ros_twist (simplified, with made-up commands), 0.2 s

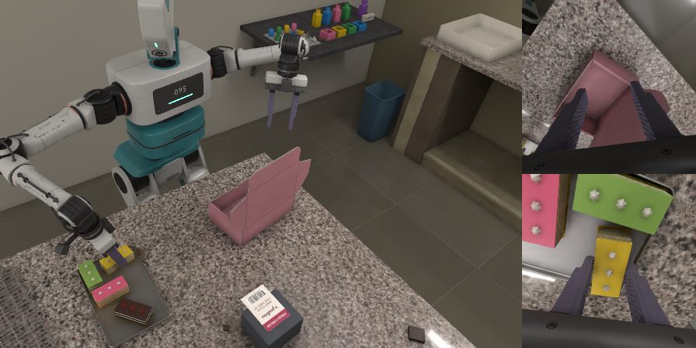R 402 -436 31, -1 26 -97, -100 -2 0, 42. L 455 175 263, 14 -21 -97, 72 69 -5, 60. Base. Camera 1174 -690 1044, -50 55 -67, 70 71 6

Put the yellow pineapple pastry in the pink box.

right_twist: {linear: {x: 0.000, y: 0.000, z: 0.000}, angular: {x: 0.00, y: 0.00, z: 0.00}}
right_gripper: {position: 0.039}
left_twist: {linear: {x: 0.000, y: 0.000, z: 0.000}, angular: {x: 0.00, y: 0.00, z: 0.00}}
left_gripper: {position: 0.060}
cmd_vel: {linear: {x: 0.000, y: 0.000}, angular: {z: 0.00}}
